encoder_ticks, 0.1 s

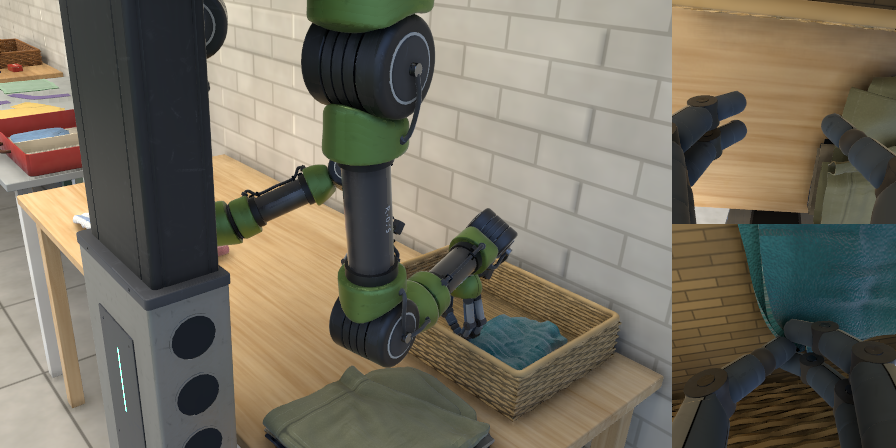R joints -12 0 100 31 -92 105, 456 -102 53, 0 -14 -99, 0 -99 14, 0, tips 0 0 143, 12 9 145, -12 0 145. L joints -30 -15 129 34 -91 128, 314 15 145, 0 0 -100, 0 -100 0, 54, tips 0 36 145, 12 -35 146, -12 -35 146. Torso joints 695. Base. Camera -437 -808 777, 57 71 -41, 78 -62 2
1912,2051,3183,2406,1001,3247,0,0,0,143,12,9,145,-12,0,145,1705,1880,3512,2432,1015,3501,54,0,36,145,12,-35,146,-12,-35,146,695,0,0,2048

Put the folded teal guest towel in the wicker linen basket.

1915,2051,3185,2409,997,3247,0,0,22,129,12,-9,136,-12,-18,135,1704,1882,3511,2432,1015,3502,53,0,34,145,12,-33,146,-12,-33,146,695,0,0,2048
